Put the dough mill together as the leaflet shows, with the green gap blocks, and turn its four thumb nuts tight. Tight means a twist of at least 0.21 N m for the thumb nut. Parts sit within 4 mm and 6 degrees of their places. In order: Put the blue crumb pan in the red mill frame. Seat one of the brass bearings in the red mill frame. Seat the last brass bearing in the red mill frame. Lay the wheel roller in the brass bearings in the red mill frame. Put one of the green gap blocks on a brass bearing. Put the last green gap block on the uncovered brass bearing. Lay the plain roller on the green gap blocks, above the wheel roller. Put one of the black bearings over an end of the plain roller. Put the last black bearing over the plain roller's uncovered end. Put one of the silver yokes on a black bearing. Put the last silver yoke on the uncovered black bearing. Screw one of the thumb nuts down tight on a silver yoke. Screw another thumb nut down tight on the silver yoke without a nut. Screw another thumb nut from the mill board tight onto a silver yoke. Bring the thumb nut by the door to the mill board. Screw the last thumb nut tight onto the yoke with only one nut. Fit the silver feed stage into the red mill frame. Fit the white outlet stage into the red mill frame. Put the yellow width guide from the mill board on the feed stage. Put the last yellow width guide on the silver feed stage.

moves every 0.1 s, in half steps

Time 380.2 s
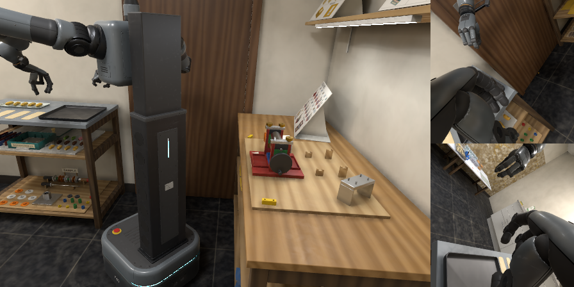C521 R333582670451587502440468427028t518516608i527577609m506544575r487540566e456548677 L298575587500600500453500412035t517479623i526428624m506428624r487460567e316495490

R504494541505524537500e534598423
R526500565507532533500e540590413
R550510587509540527500e545580404
R576522604512546521500e548568396
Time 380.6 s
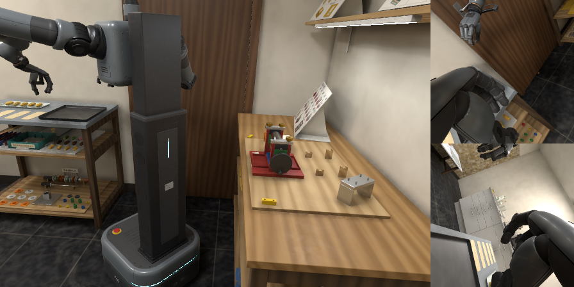C521 R337581683434572519434456439028t517516608i527577609m506544575r487540566e465567658 L298575587501600500453500412035t517479623i526428624m506428624r487460567e316495490

R606536613513550513500e549556392
R634548611514552505500e549546388
R655556605514554497500e545534388
R672560593515552489500e541522391
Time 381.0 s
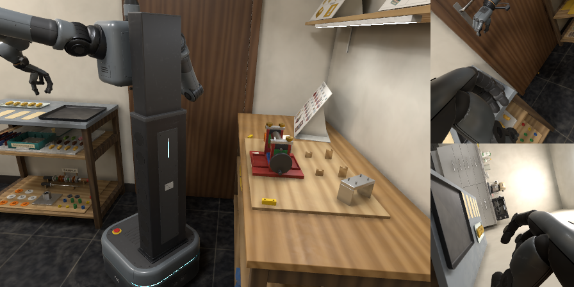C521 R365590708443566550418457463028t517516608i527577609m506544575r487540566e475577635 L299575587501600500453500412035t517479623i526428624m506428624r487460567e316495490

R683562578514550483500e536512397
R687558560512548481500e531504403
R683550542512542479500e526498412
R668544524510536477500e520494422
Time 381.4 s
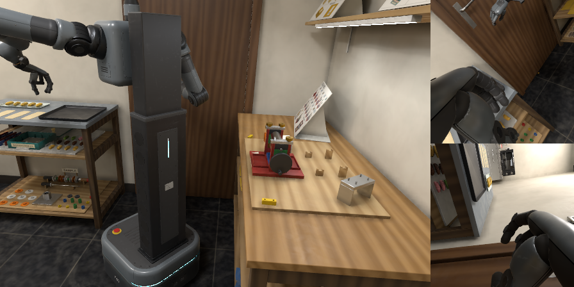C521 R406602722472565571405471490028t517516608i527577609m506544575r487540566e483578615 L299575587500600500453500412035t517479623i526428624m506428624r487460567e316495490

R648534512508530479500e514492435
R622524504506524482500e509492449
R592518501503520486500e504494462
R560510500501512490500e500496476
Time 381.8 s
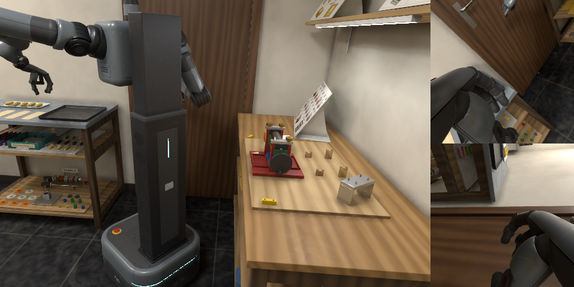C521 R434608724495564577402484507028t517516608i527577609m506544575r487540566e486576603 L299575587500600500453500412035t517479623i526428624m506428624r487460567e316495490

R528504499501506494500e499500488
hold
hold
hold
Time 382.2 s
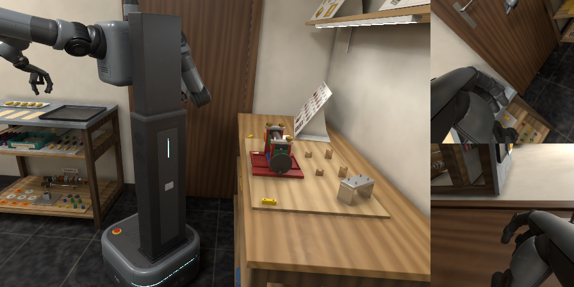C521 R438608724499564577401486510028t517516608i527577609m506544575r487540566e486576601 L299575587500600500453500412035t517479623i526428624m506428624r487460567e316495490

hold
Rt500499501i500501502
Rt499496507i500506509
Rt499487514i501516515
R500500500t500477513i502520513
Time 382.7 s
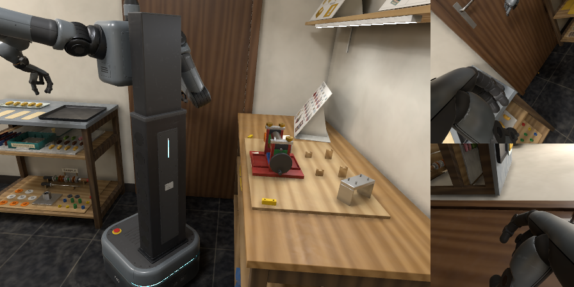C521 R438608724499564577401486510037t517511615i527585619m506544575r487540566e485576601 L299575587500600500453500412035t517479623i526428624m506428624r487460567e316495490

Rt501477507i502520505
Rt501485501
hold
Rt500497499
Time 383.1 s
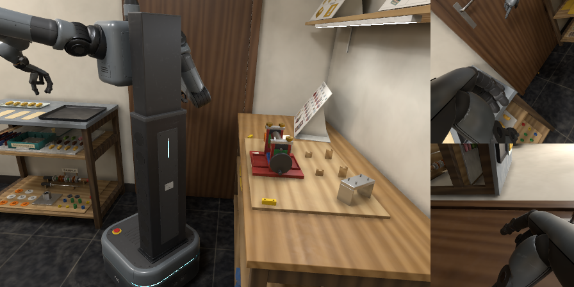C521 R438609724499564577401486510069t517489622i529605624m506544575r487540566e486576601 L299575587500600500453500412035t517479623i526428624m506428624r487460567e316495490

Ri500501500
hold
R500502500 L500502500
R500506500 L500506500
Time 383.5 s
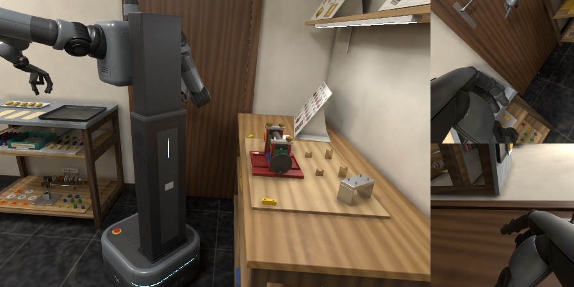C521 R438609724499564577401486510071t517487622i529606624m506544575r487540566e486576601 L299575587500600500453500412035t517479623i526428624m506428624r487460567e316495490

R500514500e500514500 L500512500e500514500
R500520500e500524500 L500520500e500522500
R500526500e500530500 L500526500e500528500
R500530500e500532500 L500532500e500532500
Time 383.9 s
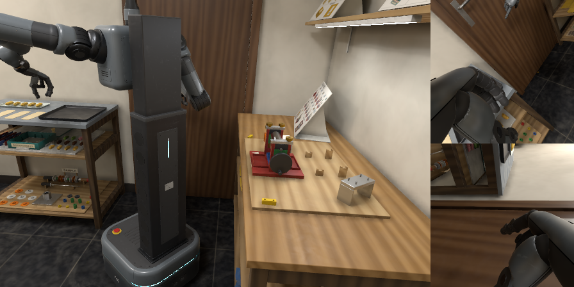C521 R438614724499564577401486510071t517487622i529606624m506544575r487540566e486580601 L298580587500600500453500412035t517479623i526428624m506428624r487460567e316499490

R500538500e500538500 L500540500e500540500
R500544500e500542500 L500544500e500544500
R500550500e500542500 L500548500e498546500
R500550500e500542500 L500550500e498544502
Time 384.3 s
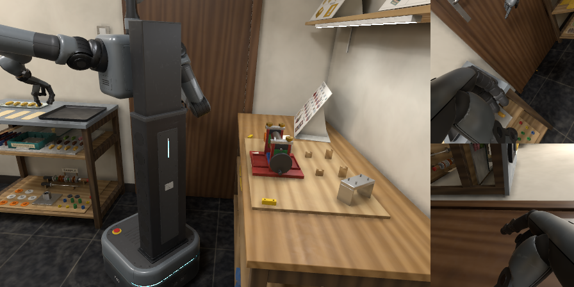C521 R438624724499564577401486510071t517487622i529606624m506544575r487540566e485589601 L299590587500600500453500412035t517479623i526428624m506428624r487460567e315508490

R500546500e500542500 L500546500e500542500
R500544500e500542500 L500542500e500542500
R502542500e500542500 L500542498e500542500
R500542500e500542500 L500542500e500542500
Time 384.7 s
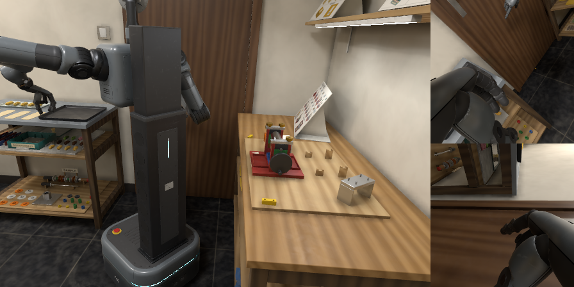C521 R438633724499564577401486510071t517487622i529606624m506544575r487540566e485598601 L299600587500600500453500412035t517479623i526428624m506428624r487460567e315517491

R500542500e500542500 L500542500e500542500
R500538500e500542500 L500540500e500540500
R500540500e500542500 L500540500e500542500
R500540500e500542500 L500540500e500542500
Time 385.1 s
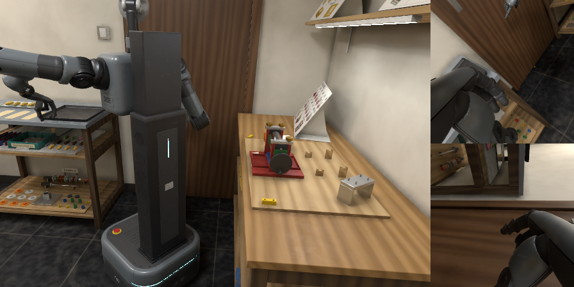C521 R438642724499564577401486510071t517487622i529606624m506544575r487540566e485607601 L298609587500600500453500412035t517479623i526428624m506428624r487460567e315526491

R500542500e500542500 L500542500e500542500
R500540500e500542500 L500540500e500542500
R500544500e500542500 L500544500e500542500
R500542500e500542500 L502544500e500542500
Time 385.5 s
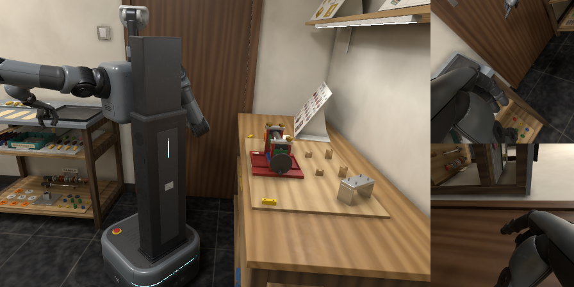C521 R438651724499564577401486510071t517487622i529606624m506544575r487540566e485616601 L299618587500600500453500412035t517479623i526428624m506428624r487460567e315536491

R500542500e500542500 L500540500e500542500
R500540500e500542500 L500538500e502540498
R502542500e500542500 L500542500e500542500
R500542500e500542500 L500544500e500542500
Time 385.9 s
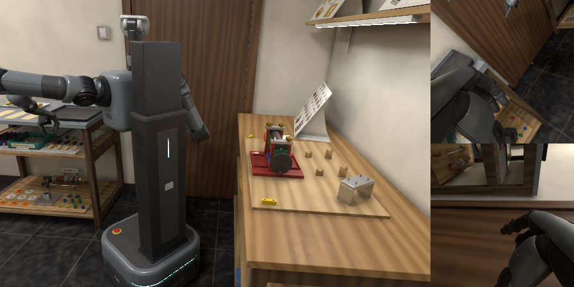C521 R438660724499564577401486510071t517487622i529606624m506544575r487540566e485625601 L299627587500600500453500412035t517479623i526428624m506428624r487460567e315545491

R500542500e500542500 L500542500e500542500
R500540500e500542500 L500540500e502542498
R500542500e500542500 L500542500e500542500
R500542500e500542500 L500542500e500542500
